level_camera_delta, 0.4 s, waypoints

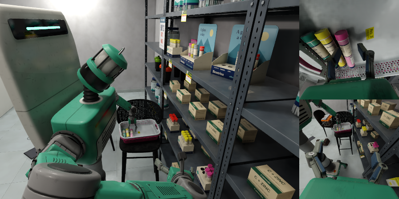R 101 509 531, -4 35 94, 97 25 -5, 116. L -152 977 1473, 2 99 -16, 99 0 14, 47. Base. Camera 1742, 1 40 92, 100 -1 0

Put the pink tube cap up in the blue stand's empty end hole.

R500500500 L507522501500500500500 B500500500
